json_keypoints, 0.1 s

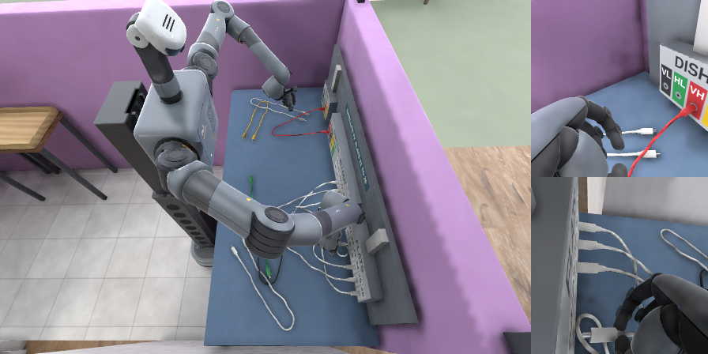R 567 -299 59, 39 11 -92, -50 -81 -31, 0, tips 16 37 107, 25 55 109, 6 45 63, -14 43 56. L 446 374 137, 38 -13 -91, -12 -99 9, 6, tips 17 -31 108, 25 -62 109, 6 -44 75, -13 -41 67. Base. Camera 334 -569 984, -3 53 -85, 100 -1 -4
{"right": {"points": [520.0, -311.7, 168.7, 571.5, -290.7, 61.9, 561.5, -306.9, 55.7], "thumb": [15.9, 37.3, 107.0], "index": [24.6, 54.7, 108.7], "middle": [5.6, 44.9, 62.7], "ring": [-13.6, 42.7, 56.0]}, "left": {"points": [399.5, 388.7, 247.1, 444.1, 360.9, 138.5, 447.1, 386.2, 136.2], "thumb": [17.0, -30.8, 107.6], "index": [25.3, -62.2, 108.7], "middle": [5.6, -43.6, 74.8], "ring": [-13.1, -40.6, 67.1]}, "base": [0.0, 0.0, 0.000]}

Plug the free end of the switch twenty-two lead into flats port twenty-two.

{"right": {"points": [523.9, -311.1, 169.2, 575.5, -290.0, 62.5, 565.4, -306.2, 56.3], "thumb": [18.6, 43.2, 104.2], "index": [24.6, 48.5, 105.1], "middle": [5.6, 44.9, 62.6], "ring": [-13.4, 42.3, 56.3]}, "left": {"points": [399.6, 388.7, 247.1, 444.2, 361.0, 138.5, 447.1, 386.3, 136.2], "thumb": [17.2, -30.3, 107.7], "index": [25.2, -62.1, 108.8], "middle": [5.6, -43.6, 74.6], "ring": [-13.4, -40.7, 66.4]}, "base": [-0.1, 0.0, 0.000]}
